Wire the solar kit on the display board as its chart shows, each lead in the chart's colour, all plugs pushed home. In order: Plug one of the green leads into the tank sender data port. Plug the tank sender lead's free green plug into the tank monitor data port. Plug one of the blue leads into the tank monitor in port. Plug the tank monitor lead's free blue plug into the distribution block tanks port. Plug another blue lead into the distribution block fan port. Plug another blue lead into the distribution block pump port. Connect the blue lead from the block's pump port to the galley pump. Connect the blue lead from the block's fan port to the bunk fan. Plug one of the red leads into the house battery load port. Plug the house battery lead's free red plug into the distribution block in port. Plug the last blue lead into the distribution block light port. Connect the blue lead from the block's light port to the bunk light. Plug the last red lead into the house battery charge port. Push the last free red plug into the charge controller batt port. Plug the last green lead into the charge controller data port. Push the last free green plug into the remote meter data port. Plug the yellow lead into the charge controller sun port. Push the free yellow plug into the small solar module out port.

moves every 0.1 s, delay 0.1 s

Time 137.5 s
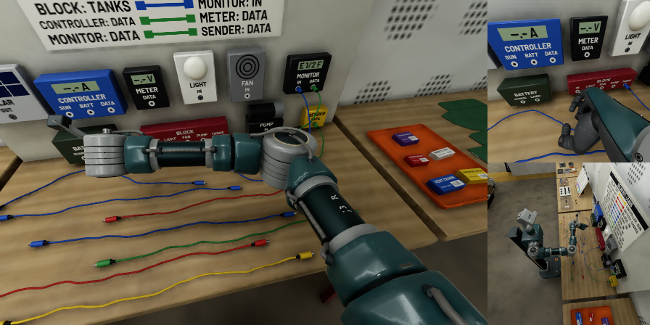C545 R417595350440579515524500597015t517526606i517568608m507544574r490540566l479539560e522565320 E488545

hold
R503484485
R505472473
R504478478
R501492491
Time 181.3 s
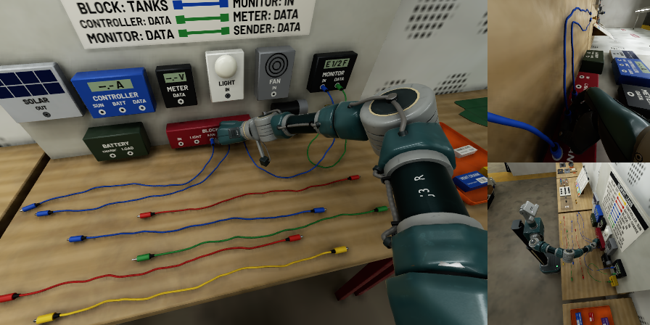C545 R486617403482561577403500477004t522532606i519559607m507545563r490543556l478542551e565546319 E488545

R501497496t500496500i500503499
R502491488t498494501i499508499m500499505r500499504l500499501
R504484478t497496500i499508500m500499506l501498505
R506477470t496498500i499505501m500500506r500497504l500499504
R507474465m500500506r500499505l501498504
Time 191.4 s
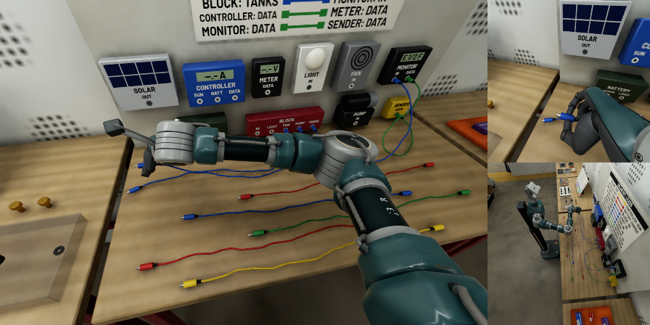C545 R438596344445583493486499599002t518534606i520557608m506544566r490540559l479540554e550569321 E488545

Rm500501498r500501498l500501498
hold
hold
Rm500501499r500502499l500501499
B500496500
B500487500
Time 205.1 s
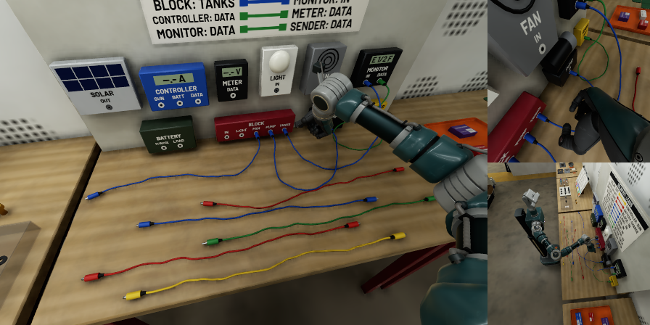C545 R550601394450579537586537536014t517527606i517568607m506543575r490540566l479539560e599565299 E488545

R449492477504482499500e497499503
R449493478504483499500e495499505
R449493479504483499500
R448494480504483499500
R448495480504483500500
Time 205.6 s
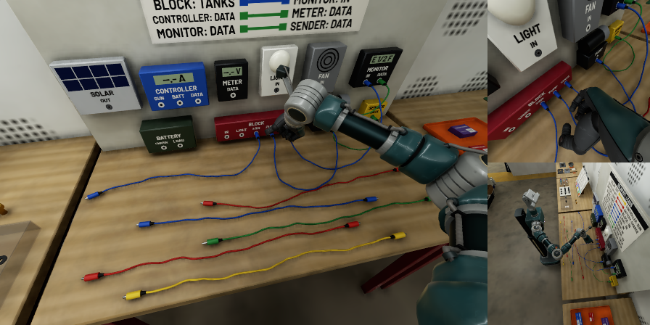C545 R525597384443578527572532561014t517527606i517568607m506543575r490540566l479539560e597565301 E488545

R448497481504483500500
R448497481504483499500e481504513
R447498481504483499500e479502514
R447498482504483499500e478502514
R447499483504483499500e475505514
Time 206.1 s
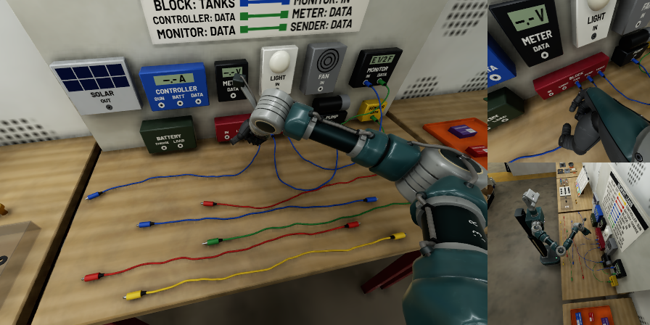C545 R497596373438577514550525583014t517527606i517568607m506543575r490540566l479539560e587567308 E488545

R447499483505483499500e473504514
R447501483505483499500e472504513
R446501484504483500500e469503513
R446502485504483500500e467503512
R446503485504483499500
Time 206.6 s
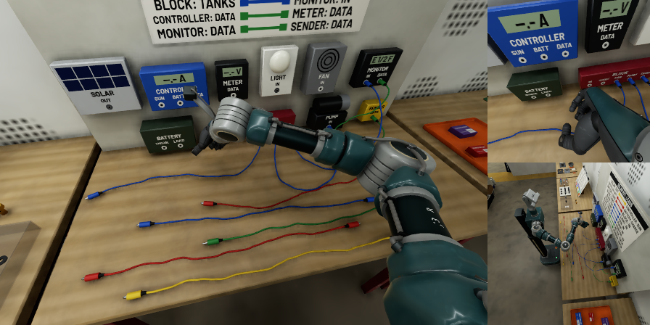C545 R466596364438578498519517597014t517527606i517568607m506543575r490540566l479539560e572569316 E488545

R446504485505483499500
R446505486505483499500
R446506487504484499500e462502506
R446507487504484500500e459500505
R446508487505483500500e459502502
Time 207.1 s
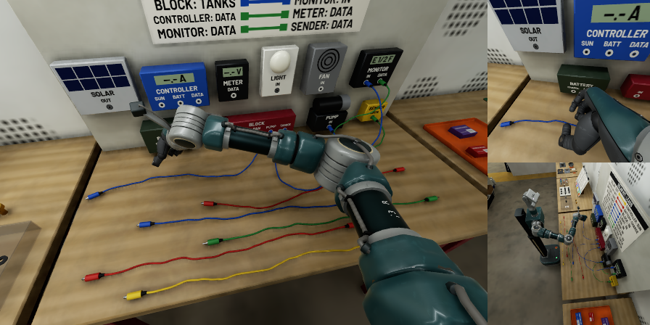C545 R438599356442580486488509599014t517527606i517568607m506543575r490540566l479539560e552571321 E488545

R446510488505483499500e455501500
R446512489504484499500e453501497
R447514489504484499500e452504493
R449518490504486500500e451505490
R452522491504489500500e452501488
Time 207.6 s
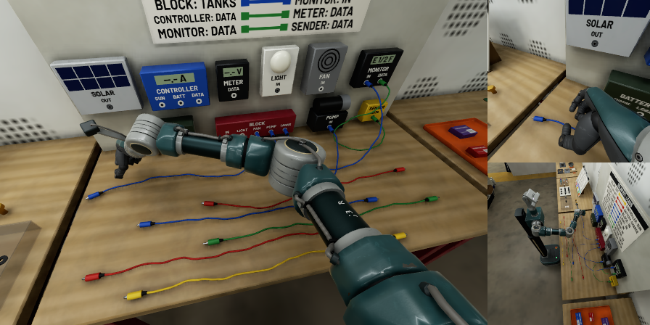C545 R410606350450583475458503591014t517527606i517568607m506543575r490540566l479539560e528571320 E488545

R463525493502493500500e461499488
R477523496e473503490
R490514499
R498505499
R501500500
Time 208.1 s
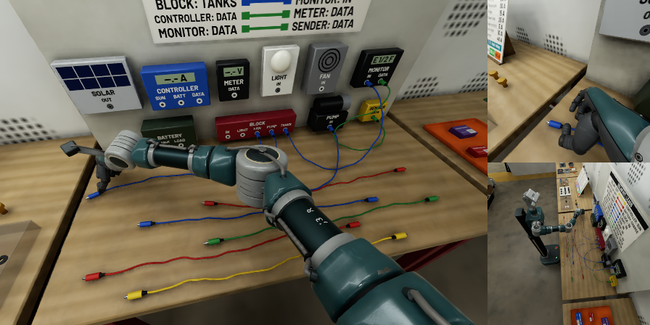C545 R396616348453584472450501587014t517527606i517568607m506543575r490540566l479539560e511572315 E488545

hold
R500500498
R496502494501500500500
R492506490501499500500
R489512488501498500500
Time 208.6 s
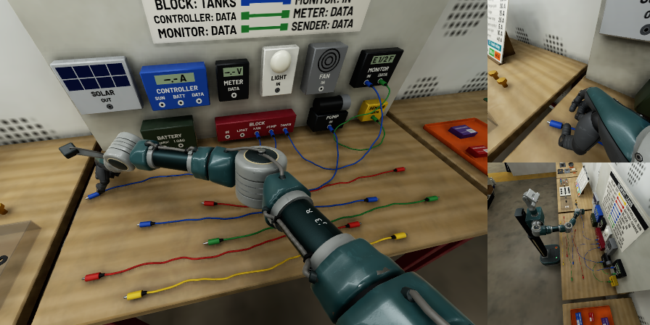C545 R395617347453584473450500587014t517527606i517568607m506543575r490540566l479539560e510572314 E488545

R490517489500498500500
R494518492
R497517496
R500512499501500500500
R501507499
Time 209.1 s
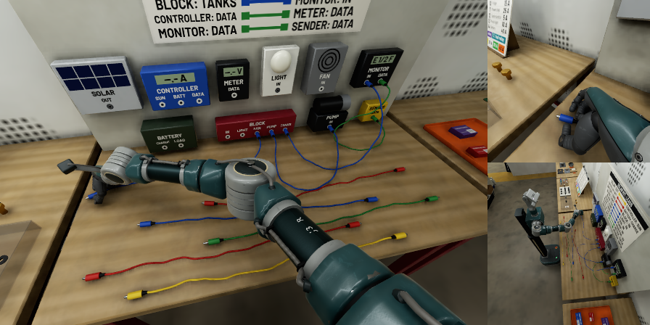C545 R391626344453584472448500586014t517527606i517568607m506543575r490540566l479539560e506577311 E488545

R501503498
hold
Rt500499501m500500499
hold
hold
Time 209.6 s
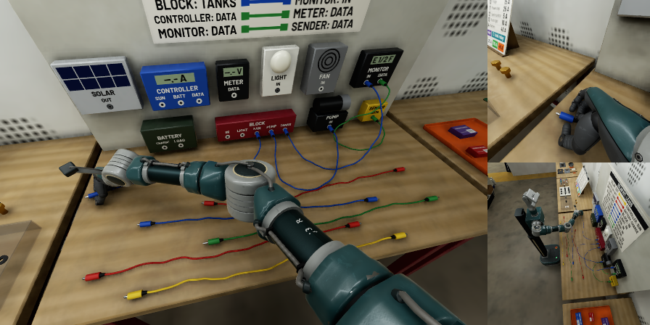C545 R391627344453584473448499586014t517527606i517568607m506543574r490540566l479539560e505578311 E488545

Ri500500501l500501500
hold
Rt500504500i500495500
R500501498
R500500499t500504500i501495500
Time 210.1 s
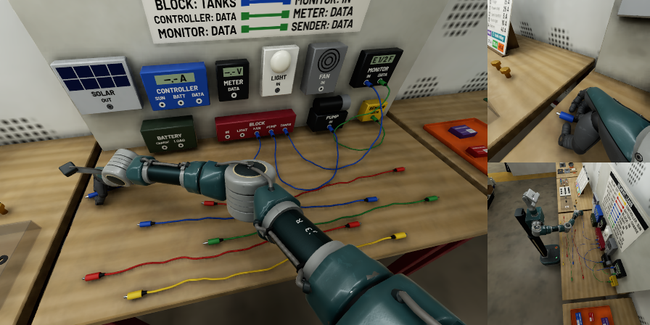C545 R391627344453584473448499586011t518529606i517565608m506543574r490540566l479540560e505578311 E488545

Ri501495500l500499500
Rt500502500i501495500
Ri500495500m500500501
Rt500503500i500495500
Rt500502499i500497499
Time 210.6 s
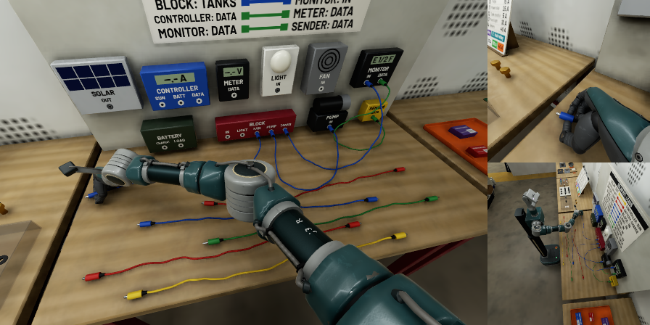C545 R391627344454584472448500586004t518532606i518558608m506543574r490540566l479539560e505578311 E488545

R501495498t501511495i502490494m500500498r500500498l500501498
R501483498t502518490i504483489m500500497r500500497l501500497
R504468499t502516492i503485491m500500497r500500497l501501497e508484508
R510457500t501511495i502490495m500500497r500500497l501501497e514478512
R518453501499502500500t501508496i502492496m500500497r500500497e520475515
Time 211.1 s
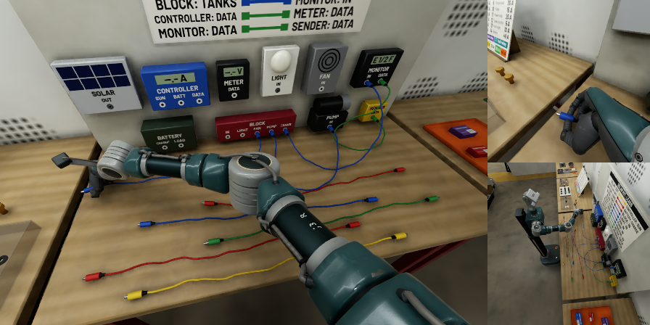C545 R392618344453584473448499586001t518534606i519557607m506543571r490540563l479540557e507575312 E488545

R527455501498506500500t501510495i502491495m500500497r500500497l500500498
R536461503497510501500t501512494i502489493m500500497r500500497l500500498
R543469505496514501500t501514493i501487492m500500497l500500498
R547475506495516500500t502516491i499485490m500500497r500501498l500501498e542489510
R549479507495516500500t504517490i499484490m500500497r500501498l500501498e541488508
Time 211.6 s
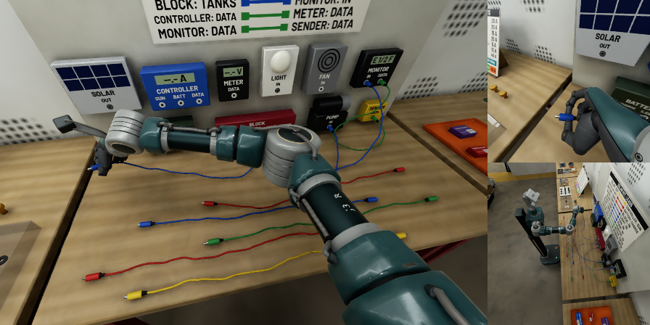C545 R409597346448582477464503593000t516534606i522556607m506543566r490540559l479540553e524564320 E488545

R550482508495516500500t505519488i502483488m500501498
R551486508495516500500i503483489r500501499l500501499
R551487509496516500500m500501499
R551489509496516500500t503519489m500501499r499501499e541495498
R551490510495516501500e540494496
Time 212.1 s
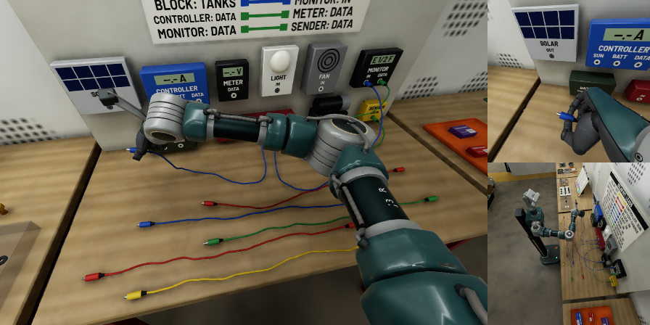C545 R433589350442580486490510599001t518535606i519557607m506544563r490542557l478542551e546561323 E488545

R551491510495516500500e540496494
R551492510495516500500e538497492
R551493510495516500500e535496491
R551494511495516500500e536496489
R551494511495516500500e534495488
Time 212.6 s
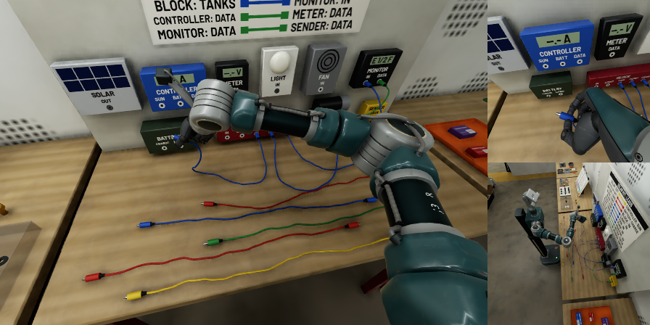C545 R461584356438578498519518596001t517535606i519557607m506545563r490542556l478542551e566558319 E488545

R550494512496516500500
R550494512496516500500t503517490i503484490r500501499
R550494512496516500500
R550496512495516500500t502512493i502488493m500501499r500502499l500500499
R550496513495516500500t502508496i501492496e526495484
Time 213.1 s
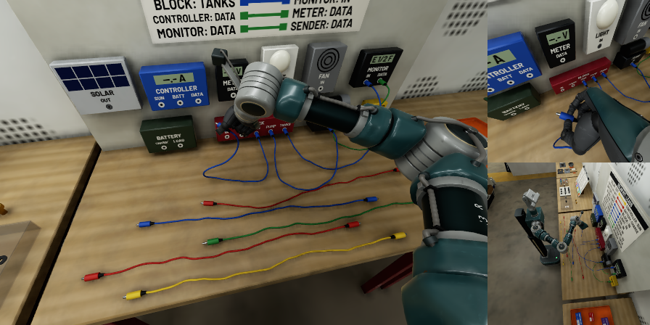C545 R488581364438578510546526585001t518535606i519557607m506545563r490543556l478542551e583556312 E488545

R550496513496516500500e524494484
R549495514496516500500i500491495e521496485
R549496514496516500500e519499485
R549496515496516501500e517497486
R548498515496516501500e515497487
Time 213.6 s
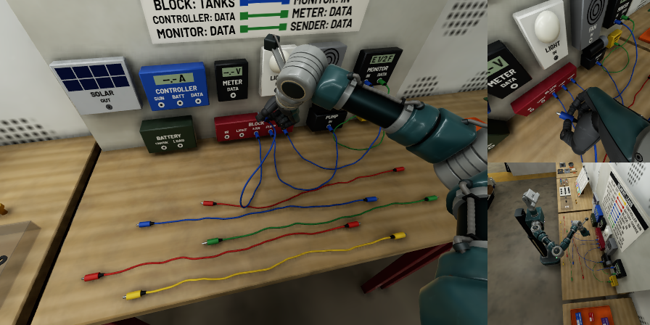C545 R516579372442578522568533565002t519534606i518557608m506546562r490544555l478542550e595554304 E488545

R548498516496516500500e511498490
R548496517496516500500e509497492
R548498518495516500500
R547498519496516500500
R547499521496516500500
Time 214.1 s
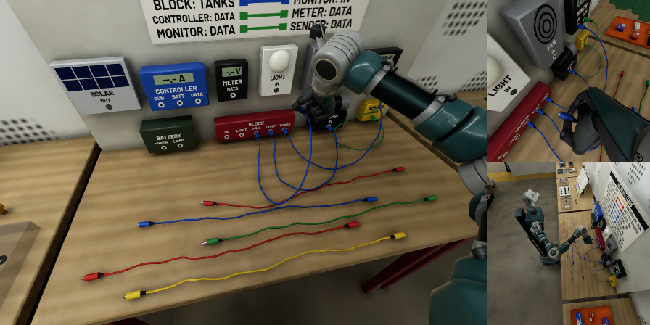C545 R545578383449580532584539536002t519534606i518557608m506546562r490544555l478542550e601552299 E488545

R546500523497515500500
R543501526498511500500t500509496i502490494m500499501r500499501l501500501
R538502530499505500500t500511495i502488493e493497508
R528503528t501513493i503486491e490497510
R514502522t501515492i503485490e490499510
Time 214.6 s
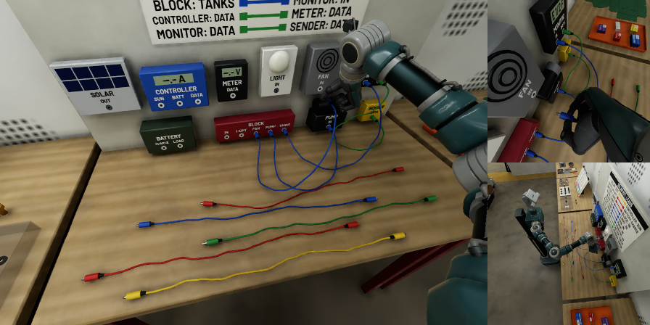C545 R567579396455581537589542518002t518534606i518557608m506545562r490543556l478542551e599552300 E488545

R504502513t502517491i504483489e491501509
Rt502519489i504482487e494501504
Rt502515492i503485490
Rt501511495i502489494m500501499r500501499l500500499
Rt501508496i502491495
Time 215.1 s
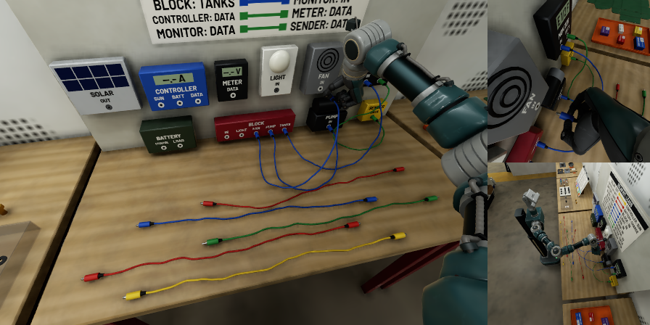C545 R571580402455581537589541518001t518534606i519557608m506545563r490543556l478542551e596552303 E488545

hold
hold
R499500500
R499500501
hold
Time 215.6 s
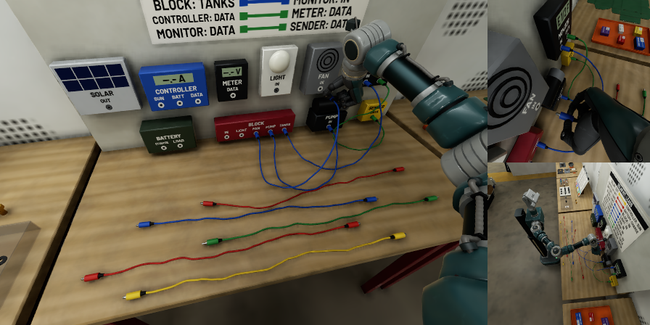C545 R571580403455581537589541518002t518534606i519557608m506546562r490544555l478542550e596552303 E488545

hold
hold
R496501509500503499500
R493504519500505499500
R492504521500504499500t501509496i501490494m500499501l500500501
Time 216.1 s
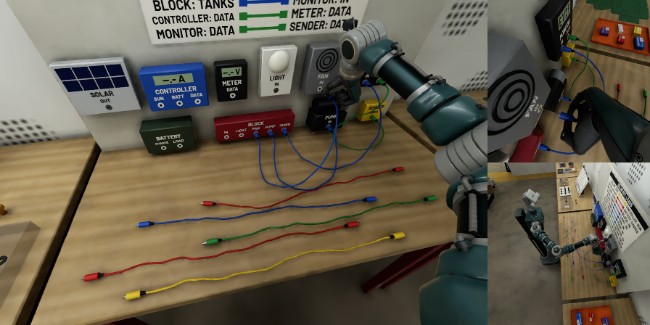C545 R570581406456581539590541516002t518534606i519557608m506546562r490544555l478542550e594552305 E488545

R495501515500503500500t501508496
R498499507i502491494
R499499502
R499499499l501500500
Ri502491495
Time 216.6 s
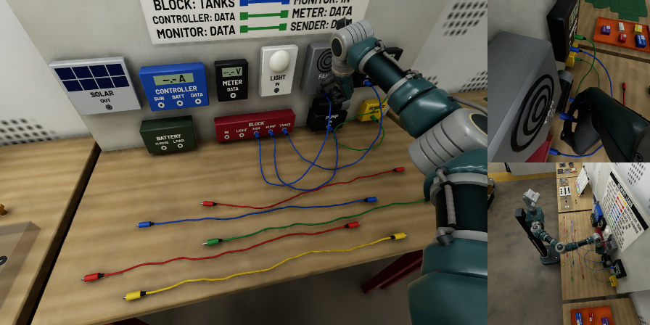C545 R569582412458581540590541513002t518534606i519557608m506545563r490544555l478542551e586551310 E488545

hold
hold
hold
hold
R499500499
R499501501
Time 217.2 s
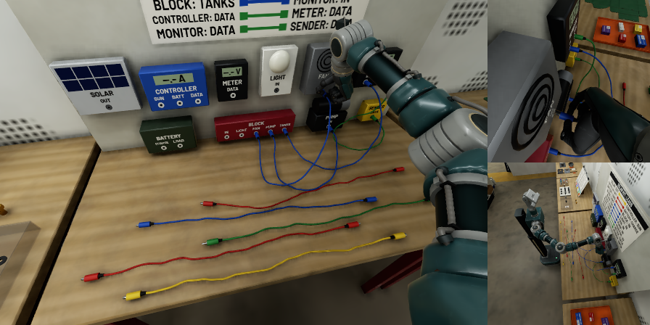C545 R568582412458581540590541513002t518534606i520557608m506545563r490544555l478542551e586551310 E488545

R498501502
R498499502
R498498502
R499498501
R499497501
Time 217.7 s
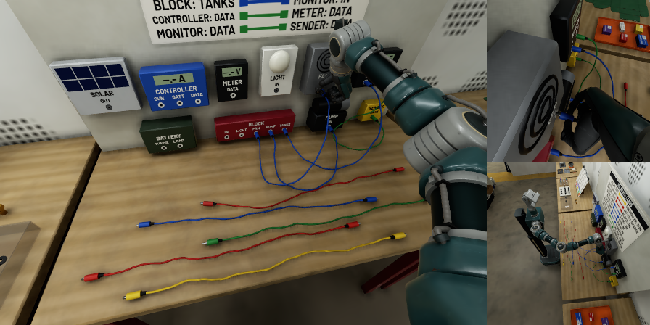C545 R568582414458581540590541513002t517534606i520557608m506545563r490544555l478542551e584551311 E488545

R499495501t502509496i501490494
R499496501t502511495i501488493r500499500
Rt503513493i502486491
R498499500t503515492i502485490
Rt503517490i501483488
